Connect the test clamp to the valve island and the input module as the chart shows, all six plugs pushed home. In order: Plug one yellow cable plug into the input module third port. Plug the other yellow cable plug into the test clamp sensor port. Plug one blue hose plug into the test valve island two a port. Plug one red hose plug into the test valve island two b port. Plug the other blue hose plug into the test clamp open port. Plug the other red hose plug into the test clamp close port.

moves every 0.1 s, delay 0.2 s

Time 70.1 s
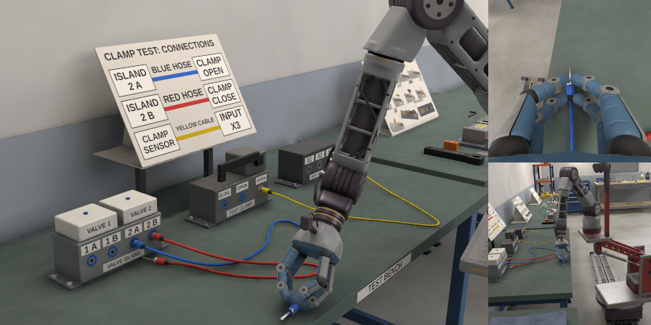C518 R526648507460571442417500556000t518493646i518508646m482512647r482489647e585516552

Rt500508495i500487493m500485493r500514493
Rt500521487i500470480m500468481r500531481
Rt500532478i500457465m500455465r500544465
Rt500533476i500456461m500453461r500546461
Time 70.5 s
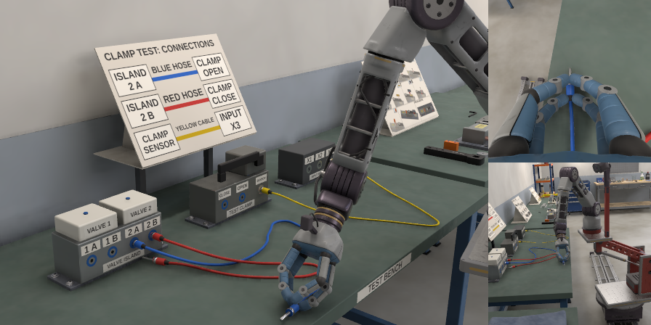C518 R526649507461571442417500556000t518495645i518505645m482510646r482491646e585516552

Ri500456462
R500496503501503500500
R500484507501508500500
R500470513500513500500
R499462519499518500500
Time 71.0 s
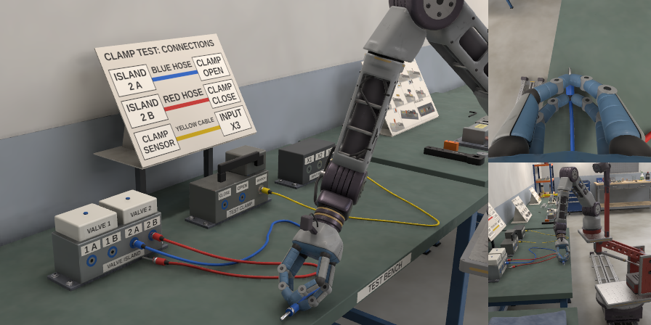C518 R526647508459571443419499558000t518496645i518505645m482510646r482491646e588513552

R499464528500521500500
R500472539500524500500
R499484551500526500500
R499494558500527500500
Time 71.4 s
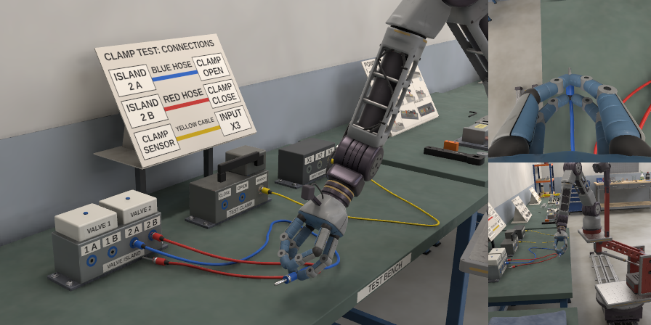C518 R525633518445571456437500578000t518496645i518505645m482510646r482491646e601502556

R498499561500526500500
R499501563500526500500
R499501563501527500500
R499501563501527500500
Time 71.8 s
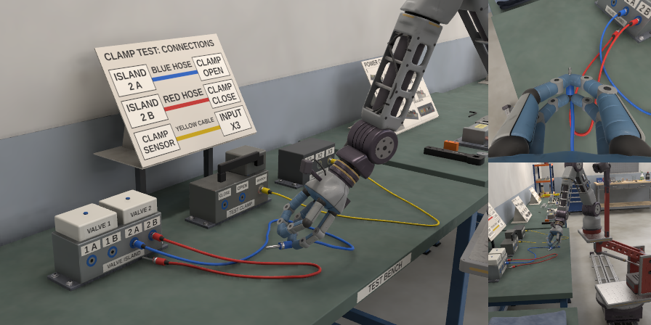C518 R524630543433571479470501596000t518496645i518505645m482510646r482491646e605499563

R498501563501527500500
R498502564501527500500
R498502562501527500500
R498503562501527500500
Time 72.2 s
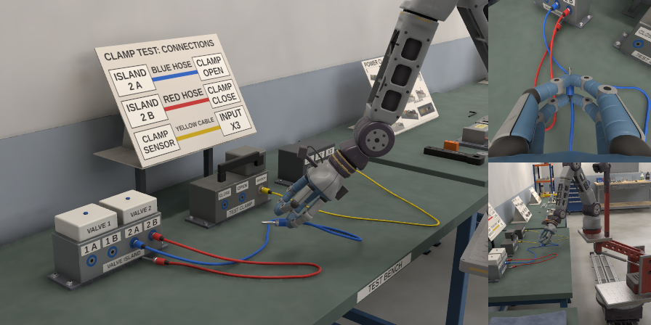C518 R524630570430571506509500600000t518496645i518505645m482510646r482491646e605499569

R496507557501527501500
R493513549501526500500
R491516537501522500500
R491515526501517500500
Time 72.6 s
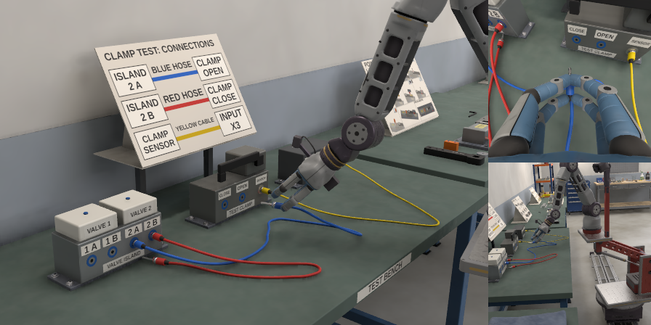C518 R523633596437571532546501589000t518496645i518505645m482510646r482491646e600502574

R493512516501511500500
R496506506500505500500
hold
hold
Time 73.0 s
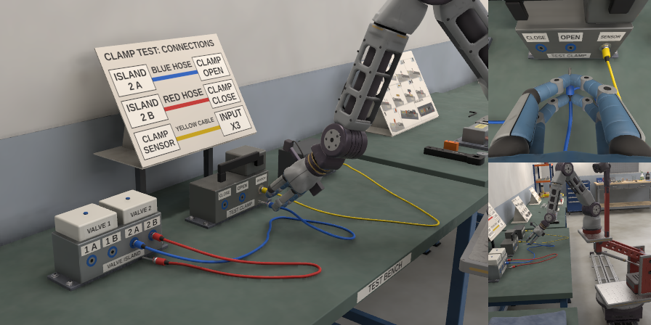C518 R520638606446571545563500577000t518496645i518505645m482510646r482491646e593507575

hold
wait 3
R492500507
R485499513
R481499516499501499500
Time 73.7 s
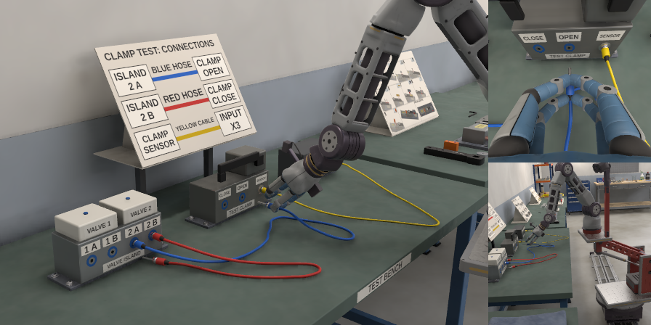C518 R520638606446571545564500577000t518496645i518505645m482510646r482491646e592507575

R481499515
R484500513
R489499509
R494500506502499502500
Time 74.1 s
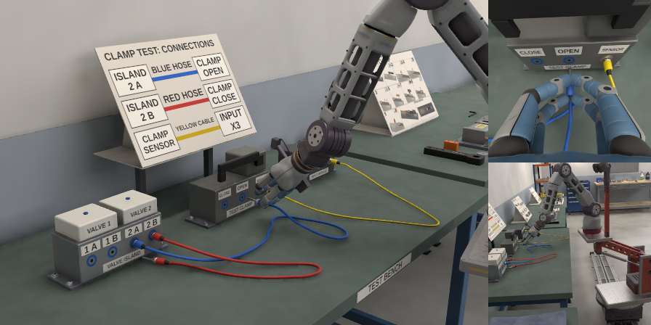C518 R513638612447572545564500576000t518496645i518505645m482510646r482491646e591509578

R495500504503500504500
R497500502
R499499501501500501500
hold
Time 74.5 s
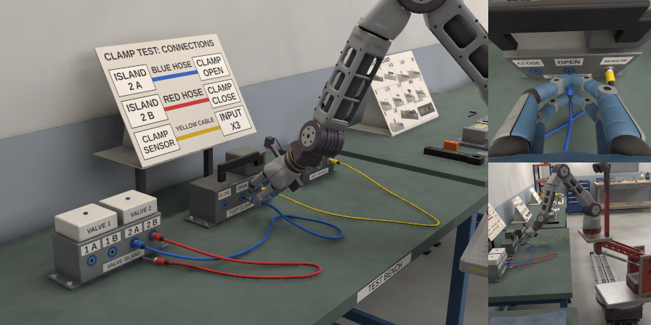C518 R509638614445570546564500577000t518496645i518505645m482510646r482491646e589511580

hold
hold
R498500502503500504500
R495500504506500507500
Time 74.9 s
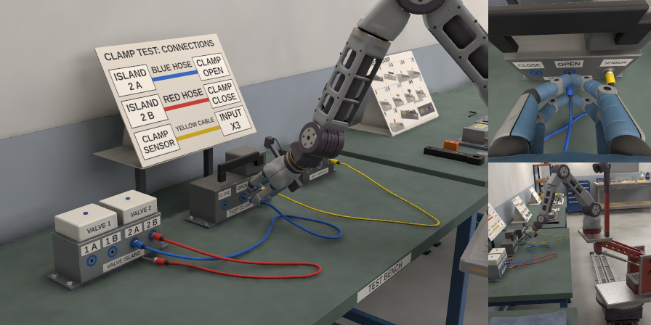C518 R509638615444569546564500577000t518496645i518505645m482510646r482491646e589511580

R494500505508500509500
R492499506507500509500
R492500506505500506500
R490499509
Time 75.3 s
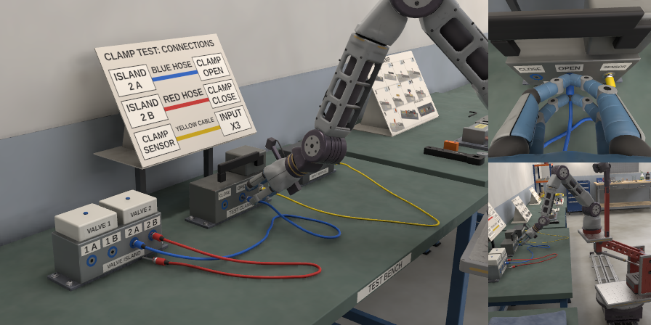C518 R507638616438560551564500577000t518496645i518505645m482510646r482491646e585514579

R487499510
R488499510
hold
hold
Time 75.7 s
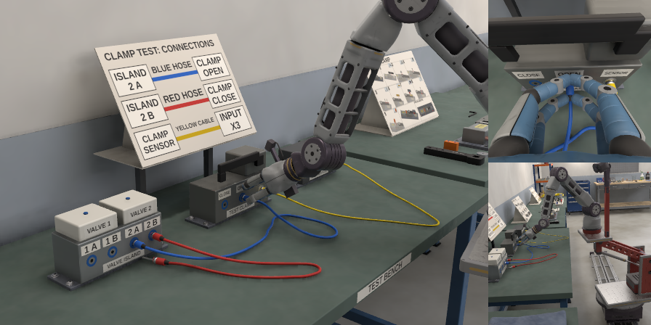C518 R505638618437557552564500577000t518496645i518505645m482510646r482491646e584516580

R497499502
R501499499
R502499499
hold
